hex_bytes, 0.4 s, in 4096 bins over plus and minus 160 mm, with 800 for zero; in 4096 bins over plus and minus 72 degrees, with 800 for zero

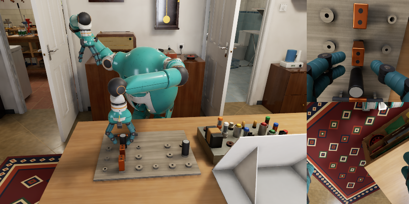R -380 295 1233, 0 100 0, 89 0 -46, 126, tips 0 -75 146, 12 74 147, -12 74 147. L -131 503 720, 0 100 1, -100 0 -8, 36, tips 0 27 145, 12 -26 146, -12 -26 147. Base. Camera 610, 0 41 91, 100 0 0

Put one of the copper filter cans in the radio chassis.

8008008008008008000008008008008008008008008008007F680385E800800800C378007DD7FA80082980080082E7FA800800800
